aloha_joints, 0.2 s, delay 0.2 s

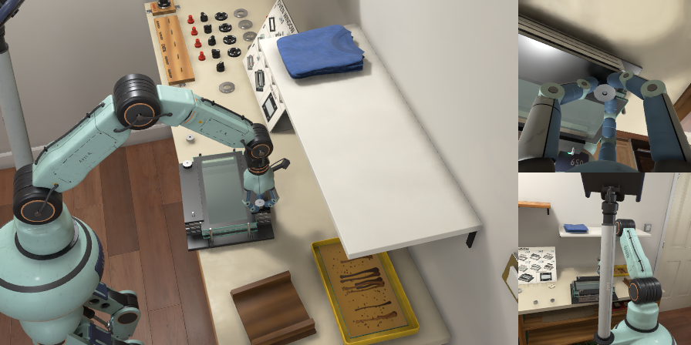R joints -1 38 87 0 47 102, 552 10 90, 0 0 -100, -20 -98 -1, 22, tips 0 -18 146, 18 2 144, -11 17 145. Torso joints 284. Base. Camera 318 -1151 1491, 14 67 -73, 97 -23 -3
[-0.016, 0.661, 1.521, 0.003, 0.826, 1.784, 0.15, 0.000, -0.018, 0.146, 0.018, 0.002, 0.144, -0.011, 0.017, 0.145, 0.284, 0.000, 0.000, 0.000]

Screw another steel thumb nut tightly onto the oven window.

[-0.015, 0.658, 1.526, 0.002, 0.825, 1.788, 0.13, 0.000, -0.019, 0.146, 0.019, 0.002, 0.144, -0.012, 0.018, 0.145, 0.284, 0.000, 0.000, 0.000]
